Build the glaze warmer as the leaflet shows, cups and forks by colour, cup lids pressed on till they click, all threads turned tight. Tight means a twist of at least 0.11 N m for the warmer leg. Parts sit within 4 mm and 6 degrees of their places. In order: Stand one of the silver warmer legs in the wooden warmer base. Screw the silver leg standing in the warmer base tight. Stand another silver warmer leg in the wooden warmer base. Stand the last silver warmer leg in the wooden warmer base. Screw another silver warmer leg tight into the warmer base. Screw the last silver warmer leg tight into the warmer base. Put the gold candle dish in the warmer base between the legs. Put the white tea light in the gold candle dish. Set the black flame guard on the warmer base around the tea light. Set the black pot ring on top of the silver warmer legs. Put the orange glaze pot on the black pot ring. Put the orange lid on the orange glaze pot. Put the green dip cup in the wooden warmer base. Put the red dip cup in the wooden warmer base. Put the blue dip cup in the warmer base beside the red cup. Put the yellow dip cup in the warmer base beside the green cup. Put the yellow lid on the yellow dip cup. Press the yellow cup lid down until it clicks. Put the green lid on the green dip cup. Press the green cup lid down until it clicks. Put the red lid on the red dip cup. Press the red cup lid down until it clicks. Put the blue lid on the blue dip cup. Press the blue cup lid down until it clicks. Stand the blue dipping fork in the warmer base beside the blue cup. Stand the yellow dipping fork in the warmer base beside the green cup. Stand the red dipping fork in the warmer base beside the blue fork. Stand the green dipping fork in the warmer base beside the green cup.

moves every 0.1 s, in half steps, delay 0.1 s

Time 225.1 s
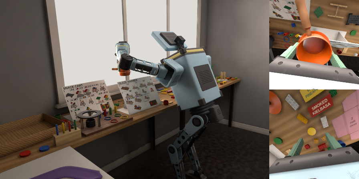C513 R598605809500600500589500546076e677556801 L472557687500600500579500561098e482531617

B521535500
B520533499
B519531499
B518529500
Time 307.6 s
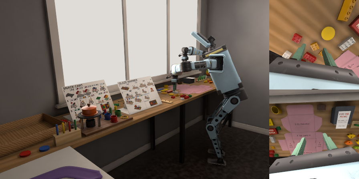C513 R665580918500600500558500582059e738543937 L605629783500600500539500592058e616556709

L484510538500498500515
L476516559500498500500
L472520569500496500504
L475518562500496500500
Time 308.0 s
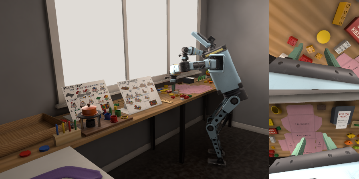C513 R665580918500600500558500582059e738543937 L602631791500600500538500592073e613558717

L484512542
L492504521
L496500506
hold
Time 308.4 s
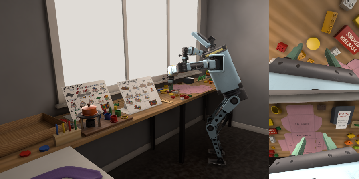C513 R665580918500600500558500582059e738543937 L598634801500600500537500593077e611560727

hold
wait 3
L501514497500498500500
L500528496
L501542493e501514502
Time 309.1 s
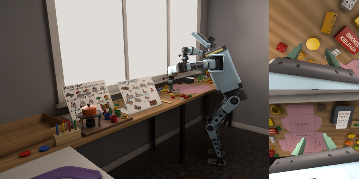C513 R665580918500600500558500582059e738543937 L598635800500600500536500593077e611561727

L502546495
L501538497
L499526498
L500514500
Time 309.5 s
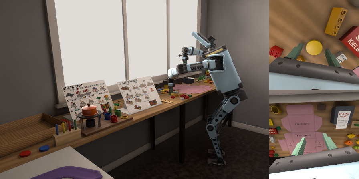C513 R665580918500600500558500582059e738543937 L598644799500600500536500593077e611564728

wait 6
L500500500500500500476
hold
hold
hold
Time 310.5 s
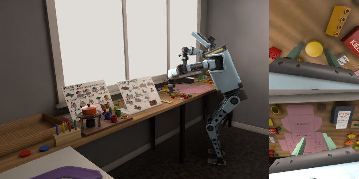C513 R665580918500600500558500582059e738543937 L598645799500600500536500593077e611565728

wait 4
L500500500500500500496
hold
hold
R486510493 L499484498
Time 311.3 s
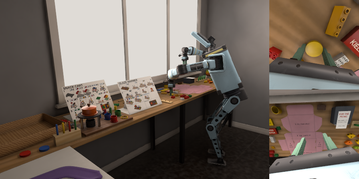C513 R665580918500600500558500582059e738543937 L598646799500600500536500593056e611565728

R468522488501502502500 L497464493500502500500
R449534479502504504500 L485448476500506500500
R434544475504504505503 L477442458500510500500
R425552470504504505500 L466450439500512500500e510468445
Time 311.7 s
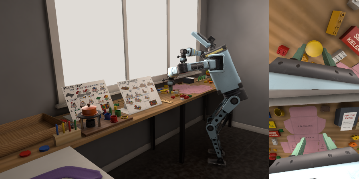C513 R657585914499600501559500580061e732544937 L596637796500600500539500592056e612562725

R420554468504504505500 L458464425500512500500e514472439
R420554468503506507500 L453476418500512500500
R421554470503506507503 L454484417500512500500
R421554470505504506500 L456488421500510500500
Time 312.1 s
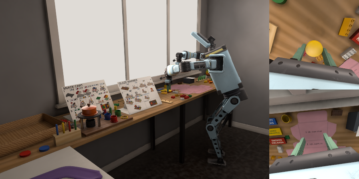C513 R640597908495600504562500578065e717547933 L587630779500600500547500588056e615557712

R420554468504504505500e427512465 L461494428500508500500
R420554468502506505500 L468498444500506500500
R421554470505506506500 L479498463498504501500
R422556471505504506500 L490500483
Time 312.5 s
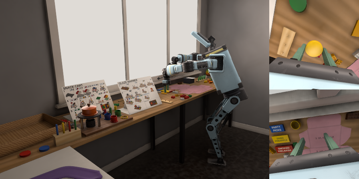C513 R622609901492599507565500576065e701551925 L579628765500600501552499585056e619556702

R422552471505504506504 L496498495
R425552470504504505500
R431546474502504505500
R447536480502504504500
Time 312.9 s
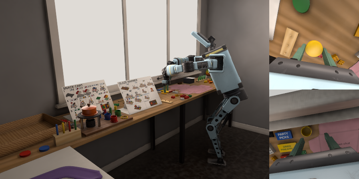C513 R605621894489599511568500574069e686557914 L578628763500600500552500585056e619556701

R466524487503502503500
R482510495
hold
hold
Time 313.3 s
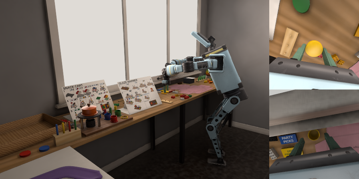C513 R599625892487598513569500573069e679560906 L578628763500600500552500585056e619556701

R500500500
hold
hold
hold
R501520497498502501500
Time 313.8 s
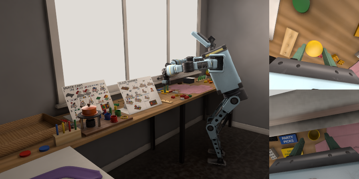C513 R598625892487598513569500573069e679560906 L578628763500600500552500585056e619556701

R500538496
R498552496
R498554496
R501548497
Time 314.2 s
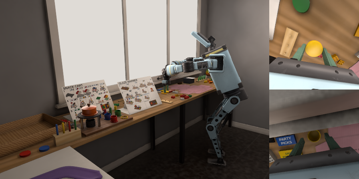C513 R598632891487598512569501572069e679564905 L578628763500600500552500585056e619556701

R500532500
R500516500
hold
hold
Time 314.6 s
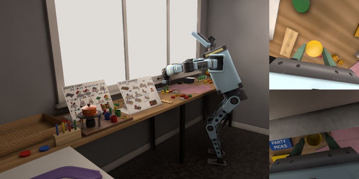C513 R598640891487598512569501572069e678568903 L578628763500600500552500585056e619556701

hold
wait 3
R500500500500500500477
hold
hold
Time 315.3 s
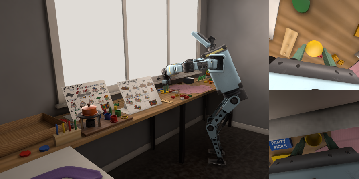C513 R598640891487598512569501572057e679568903 L578628763500600500552500585056e619556701

hold
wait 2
R501482497500498500500 L516494493
R503464488500494500500 L535486485
R512452464500486500500 L553476476
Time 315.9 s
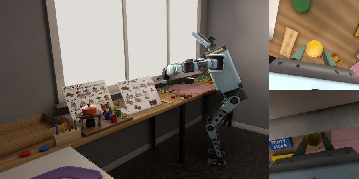C513 R598639890487598512569500572048e679568904 L580628763500600500552500585056e620556700

R523454439500478500500 L564474471
R532458424500478500500 L557478475
R535464417499478498500 L540484482
R535466412499478498500 L520492491
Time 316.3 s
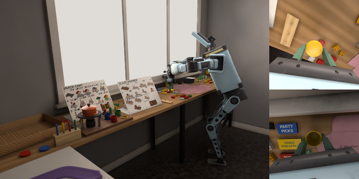C513 R603629879485598510558501581048e680562907 L592623758499600500552500585056e626555690

R533466411500478500500
R533468413500478500500
R535468412500478500500
R537466411499478498500
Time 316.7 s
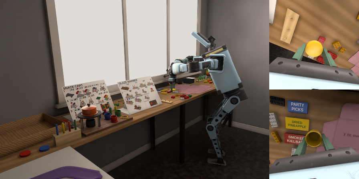C513 R611621860484598508544500590048e678558905 L594622757500600500552500585056e627554688

R535466412499478498500e479476472
R533468417500480500500e481476471 Le499492498
R530474425500482500500e483482472
R522478442498486501500 L500498500
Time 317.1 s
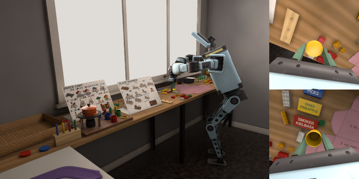C513 R619615841483598506529499596048e674554899 L594622756500600500552500585056e627554688

R515486460499490498500
R507492482
hold
R500500500498500501500
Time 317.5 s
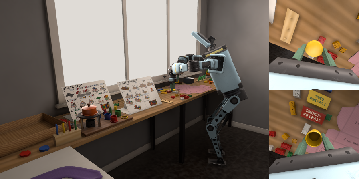C513 R622611831483598504521500598048e672551895 L594622756500600500552500585056e627553688

hold
hold
B499500500
B493503500
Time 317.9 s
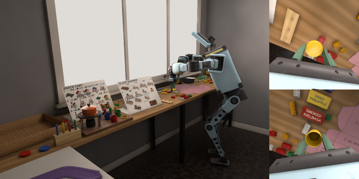C513 R622611831483598503521500598048e672552895 L594622757500600500552500585056e627553688

B483508500
B470513500
B459517501
B451520501
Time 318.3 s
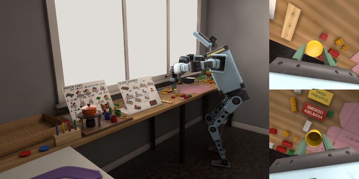C513 R627611826483599503521501598048e677552890 L599622751500600499552500585056e633553683

B446523501
B444524501
B444524501
B447522500
